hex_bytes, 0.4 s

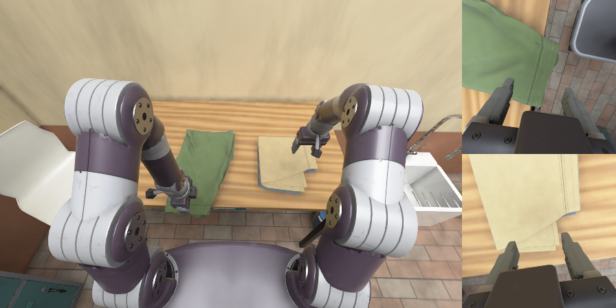R 285 617 489, 0 99 17, 100 1 -1, 67. L -154 681 308, 3 98 19, -3 19 -98, 76. Base. Camera 1607, 0 80 60, 100 0 0

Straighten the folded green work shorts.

8008008008008008004996F7889AB8B257C4874325800800800
